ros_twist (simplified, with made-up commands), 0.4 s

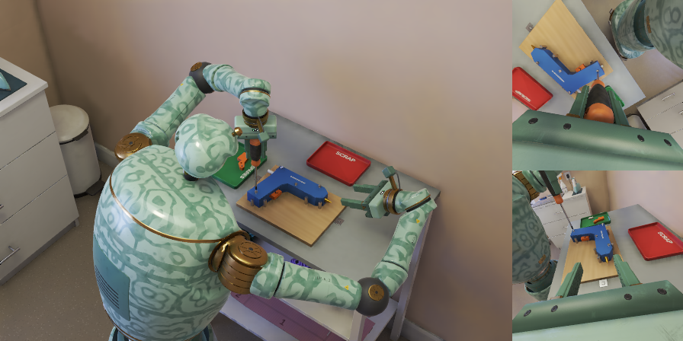R 568 -166 123, -25 88 -40, 96 27 -1, 56. L 407 63 208, 0 0 -100, -80 59 0, 31. Base. Camera -444 -1042 1514, 44 56 -70, 79 -61 0

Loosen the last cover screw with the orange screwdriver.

right_twist: {linear: {x: 0.000, y: 0.000, z: 0.000}, angular: {x: 0.00, y: 0.00, z: 0.00}}
right_gripper: {position: 0.057}
left_twist: {linear: {x: 0.021, y: -0.001, z: 0.025}, angular: {x: 0.00, y: 0.01, z: -1.82}}
left_gripper: {position: 0.000}
cmd_vel: {linear: {x: 0.000, y: 0.000}, angular: {z: 0.000}}
